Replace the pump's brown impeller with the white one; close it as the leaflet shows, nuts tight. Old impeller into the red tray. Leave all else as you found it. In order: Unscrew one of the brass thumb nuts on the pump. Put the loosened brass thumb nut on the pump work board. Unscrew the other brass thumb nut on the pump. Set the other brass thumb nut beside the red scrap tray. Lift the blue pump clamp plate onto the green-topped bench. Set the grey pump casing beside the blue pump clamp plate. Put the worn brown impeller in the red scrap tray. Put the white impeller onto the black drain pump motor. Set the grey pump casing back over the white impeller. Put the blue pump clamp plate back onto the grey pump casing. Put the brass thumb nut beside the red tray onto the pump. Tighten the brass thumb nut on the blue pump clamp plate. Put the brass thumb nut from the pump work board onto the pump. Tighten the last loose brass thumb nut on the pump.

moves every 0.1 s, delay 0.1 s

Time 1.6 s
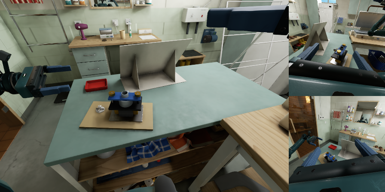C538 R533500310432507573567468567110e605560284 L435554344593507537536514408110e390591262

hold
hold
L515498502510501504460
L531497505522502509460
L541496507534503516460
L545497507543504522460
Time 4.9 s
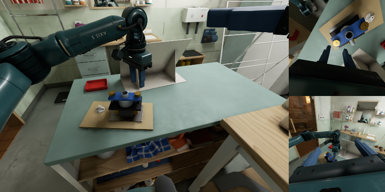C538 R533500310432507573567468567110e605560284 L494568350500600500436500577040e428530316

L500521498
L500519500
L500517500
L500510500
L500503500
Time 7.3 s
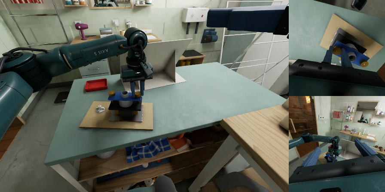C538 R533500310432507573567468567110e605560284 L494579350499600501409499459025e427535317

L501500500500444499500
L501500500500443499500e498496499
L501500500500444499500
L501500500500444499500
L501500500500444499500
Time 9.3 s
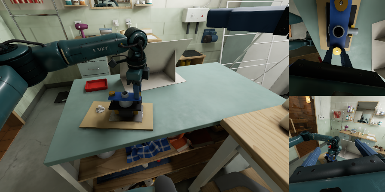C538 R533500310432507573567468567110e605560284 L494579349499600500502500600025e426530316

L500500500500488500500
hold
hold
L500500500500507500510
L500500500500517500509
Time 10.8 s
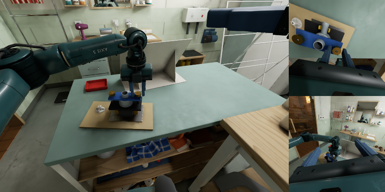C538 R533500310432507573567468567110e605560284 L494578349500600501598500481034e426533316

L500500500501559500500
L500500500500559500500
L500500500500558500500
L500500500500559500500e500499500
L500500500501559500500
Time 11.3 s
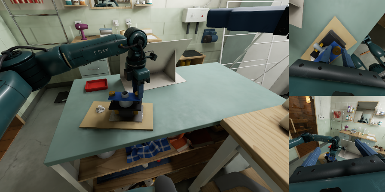C538 R533500310432507573567468567110e605560284 L494579349500600500526500403034e426534316

L500500501501558500500
L500500500500558501500
L500500500500559501500
L500500500500559500500
L500500500500558500500
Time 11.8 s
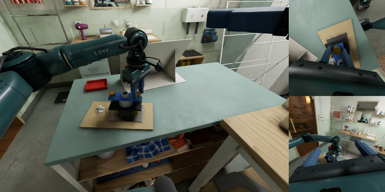C538 R533500310432507573567468567110e605561284 L494579349499600500424500435034e427535317

L500500500500558500500
L500500500500555500500
L500501500500533500500
L500501500500512500500
L500500500
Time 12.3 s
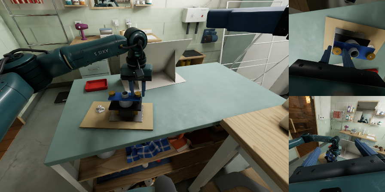C538 R533500310432507573567468567110e605561284 L494579349500600500401500514034e427535317

hold
L500499500500498500466
L500500500500493500500
L500500500500484500500
L500500500500467500500
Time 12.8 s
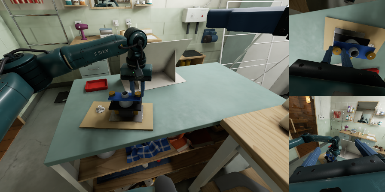C538 R533500310432507573567468567110e605561284 L494579350500600500400500507026e427535317

L500500500500451500500
L500500500500443500500e501495500
L501500500500441500500
L501500500500440500500
L501500500500441499500
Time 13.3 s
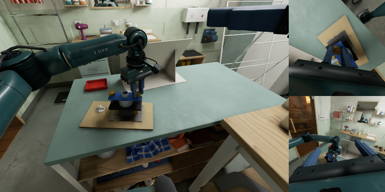C538 R533499310432507573567468567110e605560284 L494578350499600501438500421026e427533317

L501500500500442499500
L501500500500442499500
L501500500500442499500
L501500500500442499500
L501500500500441499500
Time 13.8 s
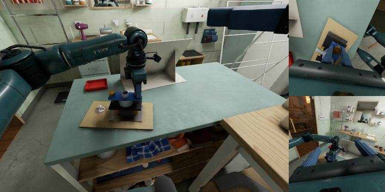C538 R533499310432507573567468567110e605560284 L494578349499600501543501410026e427533316

L501500500500441499500
L501500500500442499500
L501500500500442499500
L501500500500441499500e499494499
L501500500500442499500
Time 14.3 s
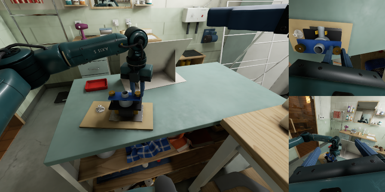C538 R533499310432507573567468567110e605560284 L494578349499600501600501499026e427531316

L501500500500441499500
L501500500500442498500
L501500500500441498500
L500500500500441499500
L500500500500441499500
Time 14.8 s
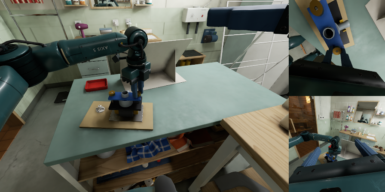C538 R533499310432507573567468567110e605560284 L494578349499600500544500590026e427530316

L500500500500446499500
L500500500500466500500
L500500500500488500500
hold
hold
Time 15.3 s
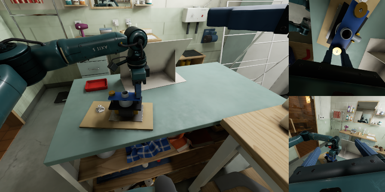C538 R533499310432507573567468567110e605560284 L494578349499600500483499598026e426529316

L500500500500507500510
L500500500500516500508
L500500500500533500500
L500500500500550500500
L500500500501557500500
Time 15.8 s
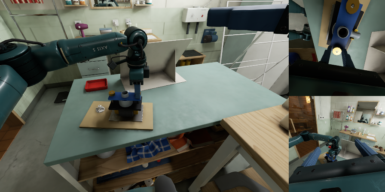C538 R533499310432507573567468567110e605560284 L494578349500600500520500598034e426530316

L500500500501558500500
L500500500500558501500
L500500500500559501500
L500500500500559500500
L500500500501559500500
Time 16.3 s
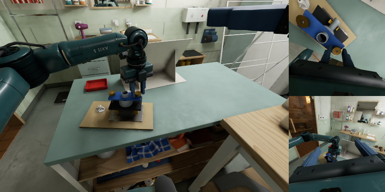C538 R533499310432507573567468567110e605560284 L494578349499600500597501525034e427532316

L500500500501559500500
L500500500500559500500
L500500501500558500500e500499500
L500501500500558500500
L500500500501558500500
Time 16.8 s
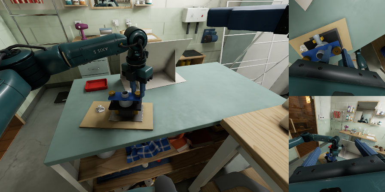C538 R533500310432507573567468567110e605560284 L494578350500600500565500424034e427533316

L500500500501559500500
L500500500500559501500
L500500500500558501500
L500500500500558500500
L499500500500558500500
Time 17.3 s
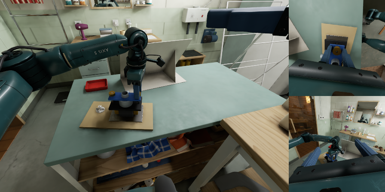C538 R533500310432507573567468567110e605561284 L494578349499600500460500408034e427534317

L500500500500559500500
L500500500500559500500
L500500500501559500500
L500500500501554500500
L500500500500534500500
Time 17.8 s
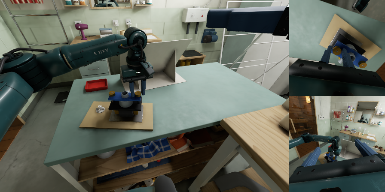C538 R533500310432507573567468567110e605561284 L494578349500600501400500494034e426535317

L500500500500512501500
hold
L500500500500500500500
hold
L500500500500498500466
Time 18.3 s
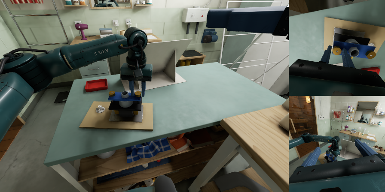C538 R533500310432507573567468567110e605561284 L494578349500600501401499515034e427535317

L500500500500493500500
L500500500500485500500
L500500500500467500500
L500500500500450499500e498495499
L500500500500443499500
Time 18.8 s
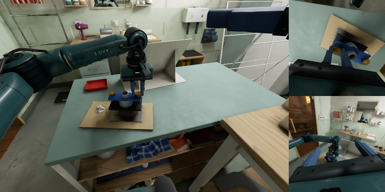C538 R533500310432507573567468567110e605560284 L494578350499600501406500466025e427534317

L501500500499442499500
L501500500499441499500
L501500500500441499500
L501500500500441500500
L501500500500442499500
